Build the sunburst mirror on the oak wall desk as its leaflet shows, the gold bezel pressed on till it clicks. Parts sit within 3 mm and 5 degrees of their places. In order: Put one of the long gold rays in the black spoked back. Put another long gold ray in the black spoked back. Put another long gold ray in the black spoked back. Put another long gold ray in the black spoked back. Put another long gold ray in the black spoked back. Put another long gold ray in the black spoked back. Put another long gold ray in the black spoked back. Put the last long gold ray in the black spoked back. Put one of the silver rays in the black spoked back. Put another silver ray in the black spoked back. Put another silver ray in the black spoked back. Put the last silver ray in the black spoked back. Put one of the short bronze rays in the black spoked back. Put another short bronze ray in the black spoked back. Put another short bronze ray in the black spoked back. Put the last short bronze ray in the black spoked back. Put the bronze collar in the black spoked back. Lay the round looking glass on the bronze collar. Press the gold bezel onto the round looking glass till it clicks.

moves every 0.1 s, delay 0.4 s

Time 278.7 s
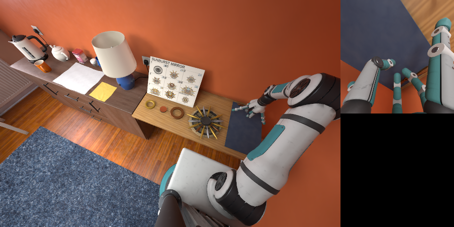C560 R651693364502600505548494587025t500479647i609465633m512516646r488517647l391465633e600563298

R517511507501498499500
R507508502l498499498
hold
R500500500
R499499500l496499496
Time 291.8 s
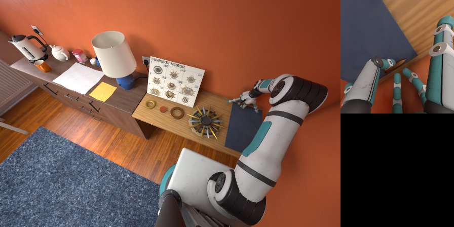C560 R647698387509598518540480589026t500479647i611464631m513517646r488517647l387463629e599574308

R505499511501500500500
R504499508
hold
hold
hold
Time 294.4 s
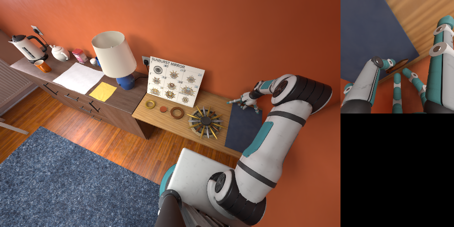C560 R647698386509598520540478589026t500479647i611464631m513517646r488517647l387463629e599573307

R495500487501500500500
R497499490
R499499497
R503499506
R505499511
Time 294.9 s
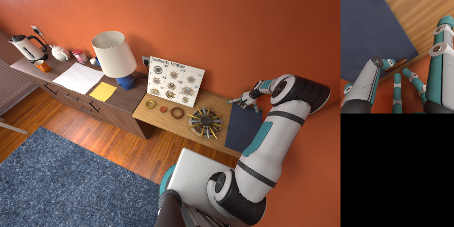C560 R647698386509598520540478589026t500479647i611464631m513517646r488517647l387463629e599573307

R503499508
R501499502
R500499499501499500500
hold
hold
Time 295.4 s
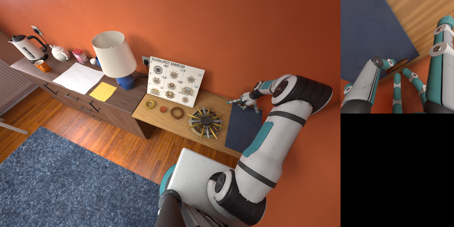C560 R648698387509597520540478589026t500479647i611464631m513517646r488517647l387463629e599573307

R500501500500501500500t500502500i502500498m499499501r501498500
R500504500t500504500m497497501r503496500
R500507500t500502500m499500500r501499500
R500507500t500508496i501499499m496495497r504494497l502501502
R500505500t500502500i502499498m499498500r501499500l501500500
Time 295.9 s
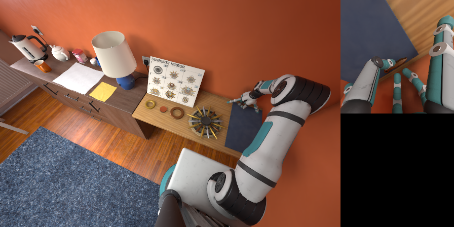C560 R648699388509597521539477589026t500479647i611464631m513517646r488517647l387463629e599573307

R500503499t500505498i501499498m497495498r503496498l501500501
R500501498t500507496i498500502m495493496r504494496l504501503
R499500496t500498501i503499497m500500501r499501501l499500499
R498499494i504499496m502503502r498503502
R497499493
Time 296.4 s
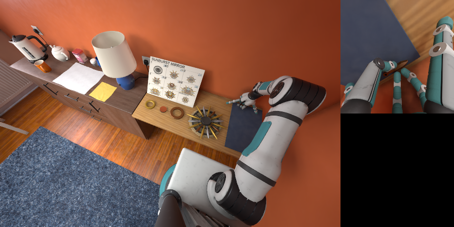C560 R648702388509597521540477589015t500486645i611464631m509513646r491512645l388464630e600576308

R496500491
R496499490
R496499490499500501500
R497499491
R497500492500500500500
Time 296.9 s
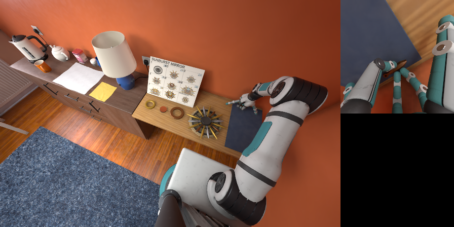C560 R647702387509597521540477589015t500485646i612464630m508512646r491512646l388464630e599575308

R497500493
R498499494r499500501
R499499496
hold
Rr499499500
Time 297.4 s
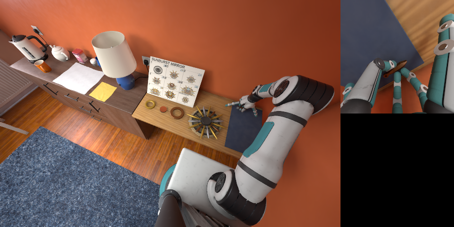C560 R645702382509597521540478589017t500484647i613463629m510514647r491514646l388463629e599572306

Rr500499499
hold
R500499499
hold
Rt500498500m501501500r499502500
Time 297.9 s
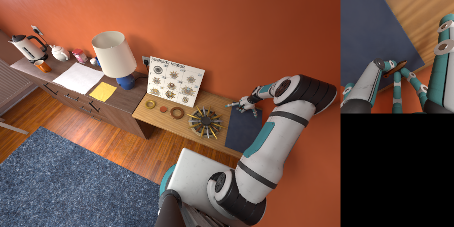C560 R645702380509597520540478589018t500484647i613463629m510514647r490514647l388463629e599571306

R500499500499500501500t500496500m503503500r498503500
R501499502497499501500r498503500
R501499503494498502500m502502500
R501500502492498503500
R501501502491497504500
R501501502491497504500
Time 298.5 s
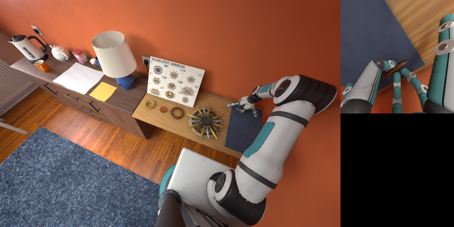C560 R645702380508598520540479589020t500482647i613463629m510514647r489514646l388463629e599571306

R501500501493498503500
R500500500494498502500
R500501499
R500501499
hold
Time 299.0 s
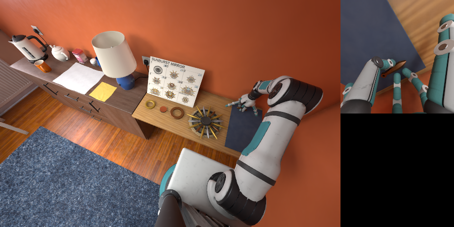C560 R645703382503600507537493593025t500480647i613463629m512516647r488516646l388464629e600579310

hold
Rt500504500m498497500r502498500
Rt500505500m497496500r503497500
Rt500505500r503496500
Rt500504500m497496500r503496500
R500500499t500503498i498501502m498497498r502498498l501500502
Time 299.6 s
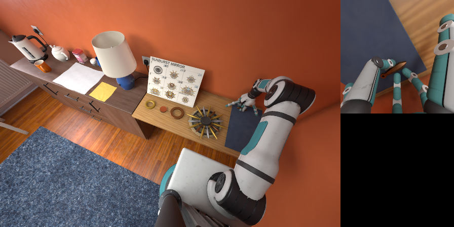C560 R645704382500600500535500594025t500480647i613463629m512516647r488516646l388464629e601582311

Rt500503498i495501504l504501504
Rt500505498i494502505m497496498r502497499l506502505
Ri495502505l505502504
Ri496501503
Ri495502504
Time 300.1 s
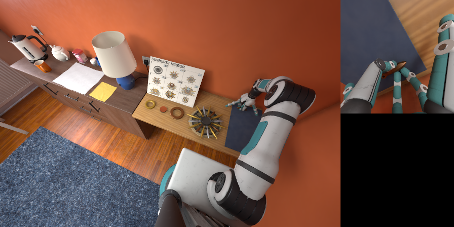C560 R645704382500600500535500594016t500484647i613463629m510513647r491513647l387463629e601582311

hold
R500495499i497501502r501497498l497499497
R500487499
R500478499
R499473499
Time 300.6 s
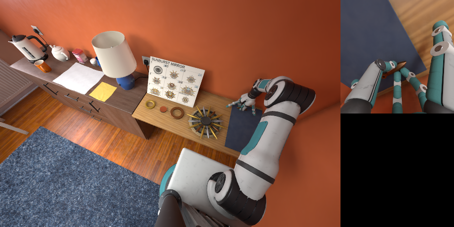C560 R645704382500600500535500594015t500485647i605466635m509513647r491512647l397467638e601582311

R493478498500501501500
R484489496500503501500
R469497494500504500500
R453499492500506500500
R440498490500508500500
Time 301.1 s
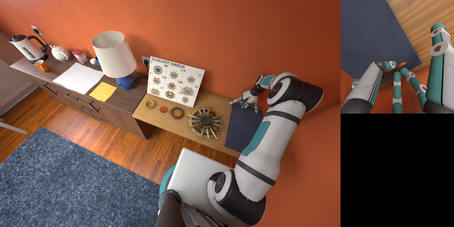C560 R644694382500600500535500594015t500485647i602467637m509513647r491512646l398467639e599577309

R433498489500509500500
R430499488500510500500
R430499487500510501500
R430499487499509501500i499500501m499496498r500498499
R430499488499509501500
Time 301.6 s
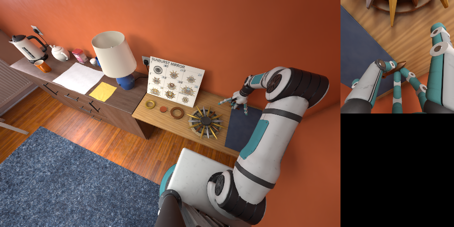C560 R620693378500600500546500589015t500485647i602467637m509513647r491512646l398467639e589566307

R431499489500509501500
R433499488500509501500
R441501489500508501500
R453503491500507501500
R468504494500505501500
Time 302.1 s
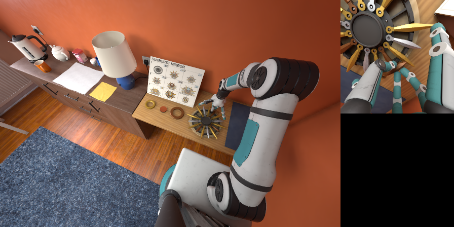C560 R585693372500600500560500580015t500485647i602467638m509512647r491512647l398467639e571555305

R483504496
R494503498
hold
R500499499
hold
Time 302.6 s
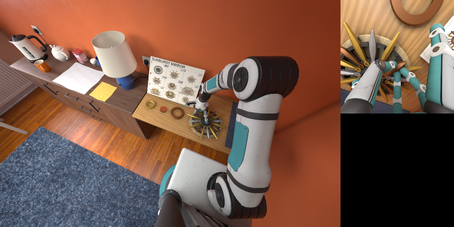C560 R556694368500600500571500571015t500485647i601467638m509512647r491512646l398467639e557552303

hold
R501501499501502500500
R501503499501502501500
R501504499501501501500
R501504499501501501500
R500503498
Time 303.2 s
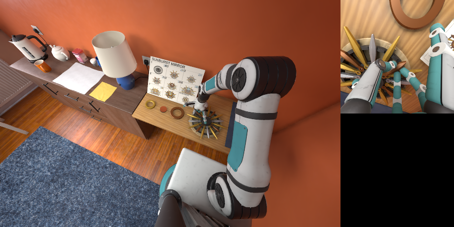C560 R554695367500600500571501571015t500485647i601467638m509512647r491512646l398467639e556553304

R500502498
hold
hold
hold
hold
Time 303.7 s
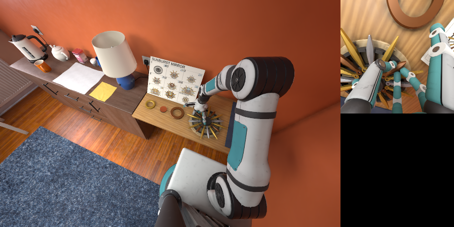C560 R554698367498600501573501569015t500485647i601467638m509512647r491512646l398467639e557554305

Rt500504498m500498499l495498496
Rt500501500m500499500r500499500l499500499
Rt500499500m500501500r500501500l500500501
Rr499501500
Rt500499500m501501500
Rt500499500r499501500l498499498
Rt500497500m502502500r498503500l496499497
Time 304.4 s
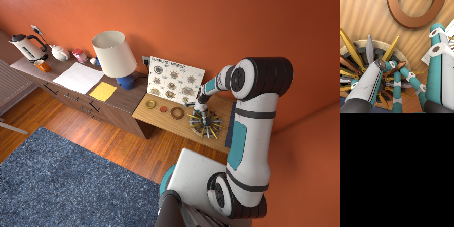C560 R554698367498600501573501569016t500484648i601467638m510513647r491513647l397467638e557554305

Rt500496500m503503500r498503500l501500501
Ri504499497m502503500l498500499
Rt500498499i507498494l496499497
Ri509497493l494498494
Ri507498494
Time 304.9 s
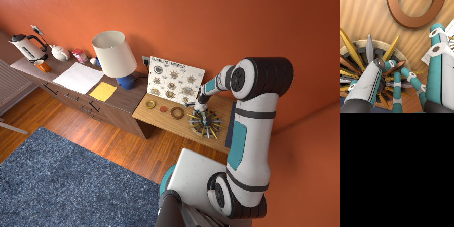C560 R554698367498600501573501569019t500483648i601467638m510514647r490514647l396466637e557554305

Ri505498496
Rl496499497
hold
hold
R500493499l496499496
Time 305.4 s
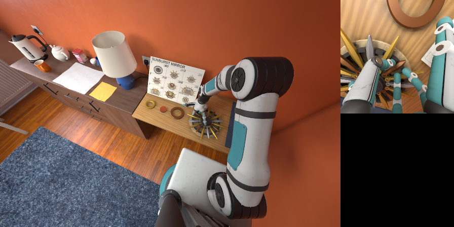C560 R554698367498600501573501569025t500479647i610464631m512517647r488516647l393465634e557554305

R499485499l496499496
R490478500i500500499
R478477501500500499500l498499498
R459484504i501500499
R444493506499500499500i504499496
R448498506i504499496l496499496
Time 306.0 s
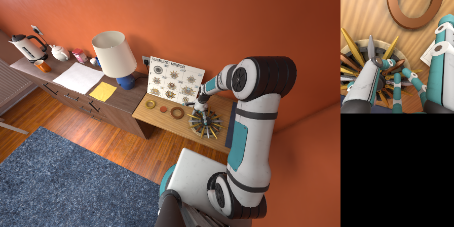C560 R554696367498600501573501569025t500479646i612463630m512517647r488516647l391465633e557552303

R462500503
R481499500
Ri502499498
hold
R501499499
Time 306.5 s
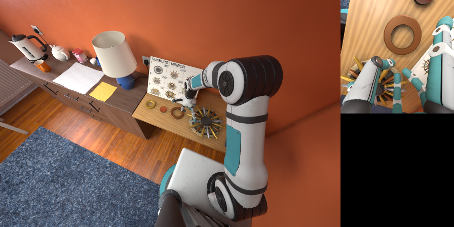C560 R532689370500600500573499569025t500479646i611464631m512517647r488516647l391465633e546552301

Ri503499497l498499498
Rt500490504i499500501m506508503r494508504l501500501
Rt500468507i491503507m519526506r481526507l509503507
Rt500448504i481506513m532544503r468545504l518505511
Rt500446498i477508514m534547497r465548497l521507512
Rt500461494i483506509m525534494r475534493
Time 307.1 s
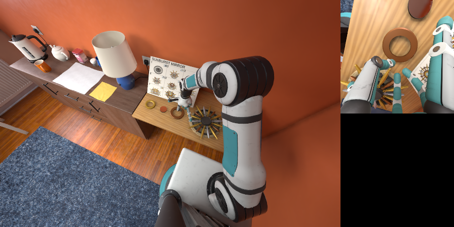C560 R527689370500600500573500568025t500479646i611464631m512517647r488516647l391465633e544552301

Rt500478494m513518494
hold
hold
R496501500t500503499i498501500m500499499r500500499l503501500
R491505500t500507500i495502500m497496500r503496500l506502500
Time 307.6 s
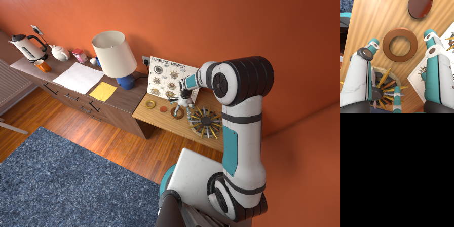C560 R527689370500600500573500568148t500418650i589471645m548566650r452566650l411471645e544552301

R486514501t500510500i492503500m495494500r505494500l508502500
R483522502t500510500i490503500m494492500r506492500l509503500
R485521501t500509500i490503500m494492500r506492500l510503500
R489513500500500500500t500507500i490503500m494491500r506491500l510503500
R495505499t500506500i496501500m498497500r502497500l504501500
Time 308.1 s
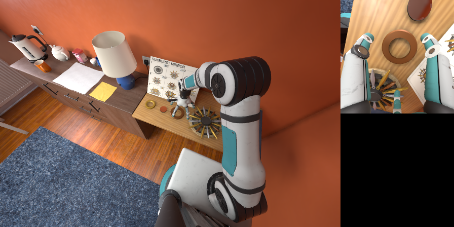C560 R525690371500600500573500568158t500413647i583473647m552571647r448571647l417473647e542553302

Rt500505500i496501500m498497500r502497500l504501500
R500499499t500498500i495502500m497496500r503496500l506502500
Rt500510502i476508500m486480500r514480500l524508500
Rt500498500i499500500m500500499r500499500l501500500
Rt500501499m502503499r498503499
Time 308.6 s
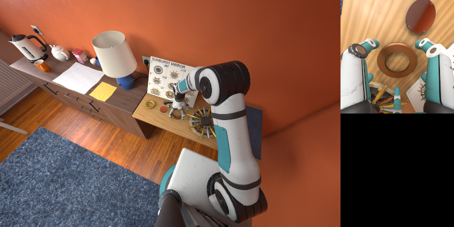C560 R518699372500600500573500568131t500426647i569478647m543559647r457559647l430477647e538560307

Rm506509499r494509499
hold
hold
hold
R500502498
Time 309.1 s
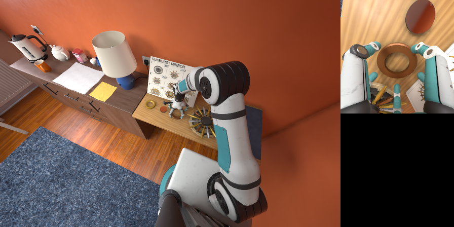C560 R518699372500600500573500568119t500429647i562480647m539553647r461553647l438480647e538560307

R499506498
R499510498
R500511498
R500508499
R500505499
hold
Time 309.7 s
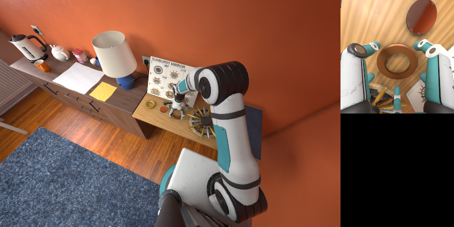C560 R518700371500600500573500568125t500429647i566478647m541557646r459557647l434478647e538561308

hold
hold
R501499499
hold
R502499499
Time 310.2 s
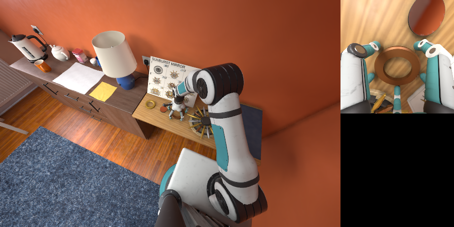C560 R517705371500600500573500568125t500429647i566478647m541557646r459557647l434478647e537563309

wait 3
Rt500507500i497501500m498497500r502497500l503501500
Rt500509500i494502500m496494500r504494500l506502500
Rt500507500i491503500m494491500r506492500l509503500
Rt500507500i491503500m497495500r503496500l509503500
Rt500495500i496502500m500499500r503496500l504502500
Rt500496500i499501500m499498500r501498500l501500500
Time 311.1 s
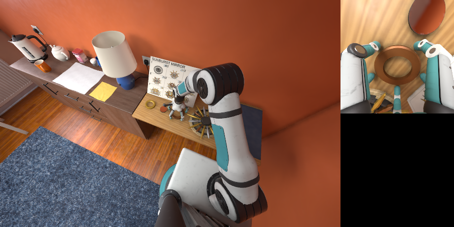C560 R518705371500600500573500568124t500430647i566478647m541557646r459557647l434478647e537563309

Rt500499500i494502500m495493500r504494500l506502500
Rt500506500i488504499m492489499r507490499l511504499
Rt500509500i486505499m491488499r509488499l514505499
Rt500507500
hold
hold
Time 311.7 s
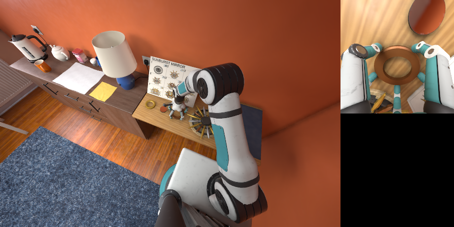C560 R518705371500600500573500568110t500435647i560480647m536550646r464549647l441480647e537563309

R500489499
R500479499
R501471499
R502469498
R507479496
R515492493
R531498488
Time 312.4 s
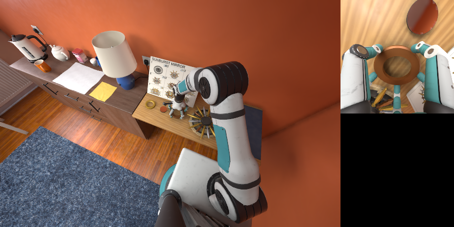C560 R518701371500600500573500568107t500436647i559480647m536549646r464548646l442480647e538561307

R546498482
R554499478
R557499476
R558499476
R558499477
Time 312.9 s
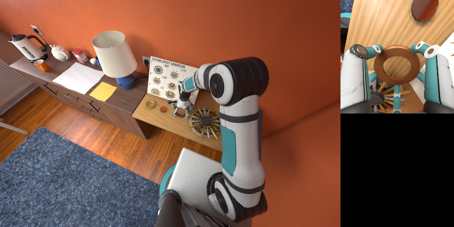C560 R525692368500600500573500568107t500436647i559480647m536549646r464548646l442480647e543554302

R553500478
R546501481
R531501487
R516500492
R506500497
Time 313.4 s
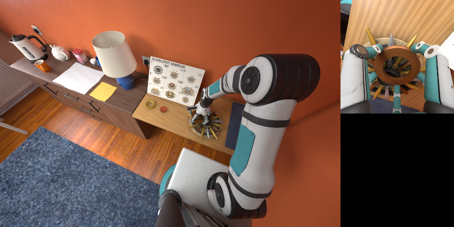C560 R559692355499600500573500568107t500436647i559480647m536549646r464548646l442480647e557547297

hold
R501499499
hold
hold
R501500500
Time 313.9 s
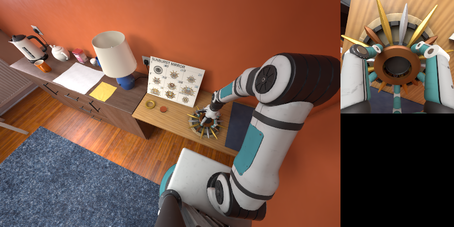C560 R570693351500600500573500569107t500436647i559480647m536549646r464548646l442480647e564546295

R501501500
R501502500
R501502499
R500503499
R500503498
R500503499
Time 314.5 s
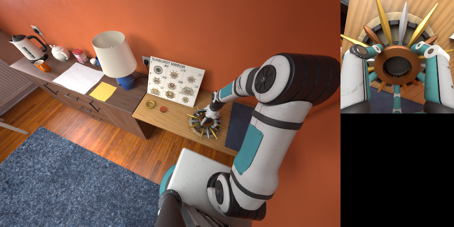C560 R571694351500600500573500568107t500436647i559480647m536549646r464548646l442480647e564546295

R501503499
R501503499
R500502498
hold
hold
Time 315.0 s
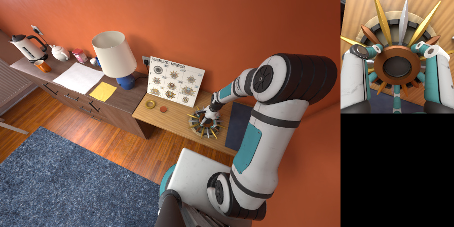C560 R571696351500600500573500568107t500436647i559480647m536549646r464548646l442480647e564547297

R501499499
hold
Rt500504500i490505500m494492500r506493500l510504500
Rt500501500i497502500m498497500r502498500l503501500
Rt500499500i501500500m500501500r500501500l499500500
hold
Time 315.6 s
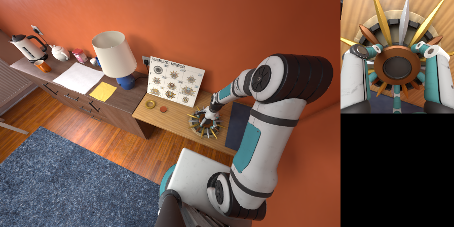C560 R571698351500600500573500568107t500436647i559480647m536549646r464548646l442480647e564548298

Rt500499500i501500500m500501500r500501500l499500500
Rt500499500i501500500m501501500r499501500
Rt500497500i503499500m502502500r498502500l497499500
Rt500495500i505498500m504505500r496505500l495498500
Rt500497500i504499500l495499500
Rm502503500r498504500
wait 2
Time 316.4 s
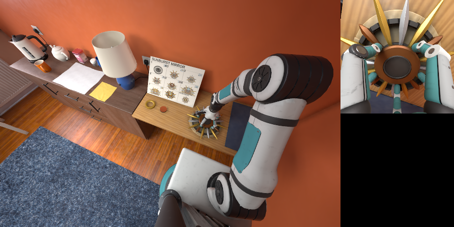C560 R571697351500600500573500568112t500434647i561479647m537551646r463550647l440480647e564548298

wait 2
R500495499t500506500i497501500m498497500r502497500l503501500
R500489499t500509500i494502500m496494500r504494500l506502500
R500485499t500512500i491503500m494492500r506492500l509503500
R498484500t500509500i489504500m493491500r507491500l511504500
R489488503i489504500m493490500r507491500l511504500
R479495506t500503500i489504500m493490500r507490500l511504500
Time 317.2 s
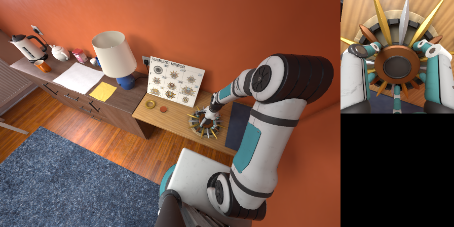C560 R571697351500600500573500568120t500432647i565479647m540555646r460555647l435479647e564548297

R465499512t500504500i489504500m493490500r507490500l511503500
R452499516t500507500i490503500m497496500r503496500l505501500
R443499519t500510500i495502500m497496500r503496500l505501500
R440499520t500503499i496501499m497496499r503496499l505502499
R439499521t500513497i481506494m487482494r513482494l522507494
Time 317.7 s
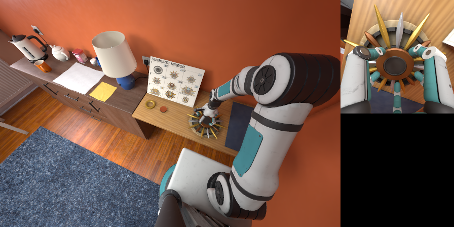C560 R567691352500600500573500568093t500445647i552483647m532543646r468544647l448483647e561545294

R438499521t500502500i499500500m499499500r501499500l502501500
R438499521t500505499i495502499m497496499r503496499l505502499
R439499521t500498502i509497503m506508503r494508503l491497503
R440499520t500499501
R443501519l495498501
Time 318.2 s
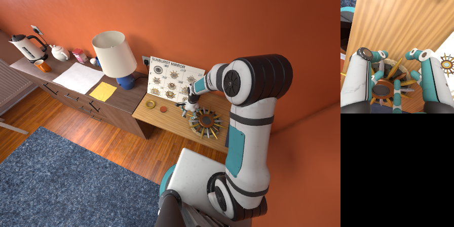C560 R535691364501600500573500568067t500455646i538487645m523532645r477532645l462487646e547550299

R453509516r499502500
R465517511m500501500
R479517506
R491513503
R498506500
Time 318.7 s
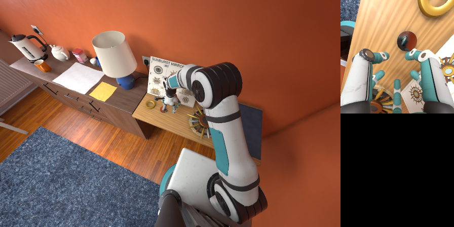C560 R501691376501600500573500568069t500457647i540487647m525534647r475534647l460487647e531561305

R500501499
hold
hold
R500502499
R500506499
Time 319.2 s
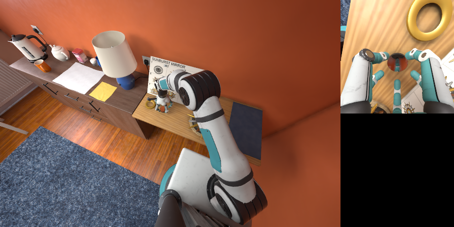C560 R490699379500600500573500568070t500457647i541487647m525535647r475535646l459487647e525570310

R500509499
R500510498
R500509498
R501505499
R501501499
hold
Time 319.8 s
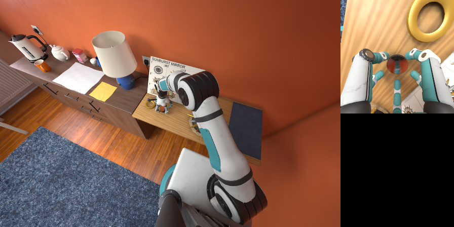C560 R490702380500600500573500568070t500457647i541487647m525535647r475535646l459487647e524572310

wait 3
Rt500502500i498501500m499498500r501499500l501501500
Rt500506500i494502500m497496500r503496500l505502500
Rt500509500i491503500m495493500r505493500l508503500
Rt500510500i490503500m494491500r506491500l510503500
Rt500505500i494502500m497496500r502496500l505501500
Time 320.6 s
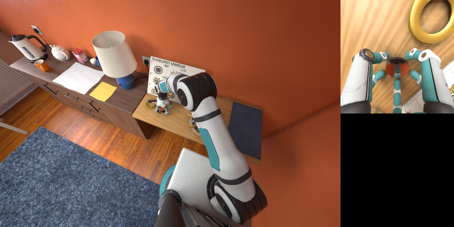C560 R490705380500600500573500568070t500457647i541487647m525535647r475535646l459487647e524573311

Rt500500499i499500500m500500499r499500500
Rt500504498i494502498m497495498r503496498l505502498
Rt500508497i490503496m494491496r507492496l509503496
Rt500510497i486505494m492488495r509489495l512504495
hold
Rm492489495
